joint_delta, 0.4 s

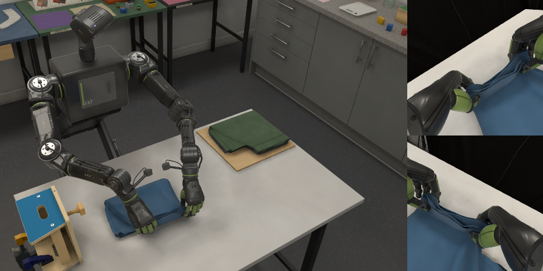R joints 71 15 -66 52 58 -59 38, 685 -76 42, -9 26 -96, 100 3 -8, 2, tips 17 42 123, 22 59 126, 4 58 125, -12 53 122, -27 55 109. L joints 72 11 -64 45 61 -58 27, 690 66 39, -11 -23 -97, -99 13 8, 0, tips 16 -44 122, 21 -60 126, 4 -59 125, -13 -54 122, -28 -56 109. Torso joints 321. Base. Camera 1654 -570 1315, -63 47 -62, 56 83 5

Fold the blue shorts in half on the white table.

R489517492533462552523519t498485502i499504500m500505500r500511500l500511500 L489518489535477555518519t498516503i500497500m500495501r500491500l500491500
